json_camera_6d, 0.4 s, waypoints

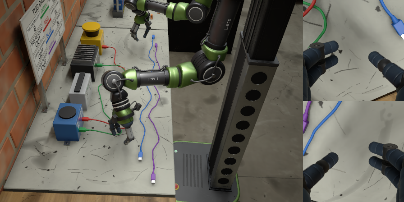R -63 -367 1695, -10 76 64, -78 33 -52, 44, tips 0 -31 145, 12 30 147, -12 30 146. L -115 134 1127, -12 72 68, 64 58 -50, 43, tips 0 31 145, 12 -30 147, -12 -30 147. Base. Camera 925, 4 -75 -66
{"right": {"position": [-0.063, -0.367, 1.695], "rotation": [0.614, 0.551, -0.565, -0.783, 0.334, -0.525], "gripper": 0.044, "thumb": [0.000, -0.031, 0.145], "index": [0.012, 0.030, 0.147], "middle": [-0.012, 0.030, 0.146]}, "left": {"position": [-0.115, 0.134, 1.127], "rotation": [0.760, -0.376, 0.530, 0.638, 0.584, -0.501], "gripper": 0.043, "thumb": [0.000, 0.031, 0.145], "index": [0.012, -0.030, 0.147], "middle": [-0.012, -0.030, 0.147]}, "base": [0.000, 0.000, 0.000]}

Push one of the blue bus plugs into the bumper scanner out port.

{"right": {"position": [0.000, -0.425, 1.774], "rotation": [0.256, 0.670, -0.697, -0.963, 0.109, -0.248], "gripper": 0.044, "thumb": [0.000, -0.031, 0.145], "index": [0.012, 0.030, 0.147], "middle": [-0.012, 0.030, 0.146]}, "left": {"position": [-0.060, 0.160, 1.112], "rotation": [0.515, -0.515, 0.685, 0.847, 0.429, -0.313], "gripper": 0.043, "thumb": [0.000, 0.031, 0.146], "index": [0.012, -0.030, 0.147], "middle": [-0.012, -0.030, 0.147]}, "base": [0.000, 0.000, 0.000]}
